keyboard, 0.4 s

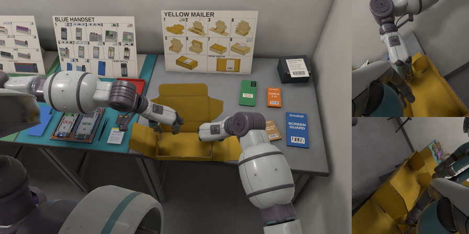R 47 943 613, 3 87 49, -100 0 6, 0, tips 20 47 152, 29 64 154, 6 65 155. L -123 879 608, 1 99 16, -100 0 2, 31, tips 22 -32 153, 30 -85 155, 5 -82 154. Base. Camera 986, -8 79 60, 99 10 0

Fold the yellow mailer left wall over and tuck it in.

L> a67 r18 w4 k5 e2 l6 x12 thumb 0 -5 -1 index 0 4 0 middle 0 3 0
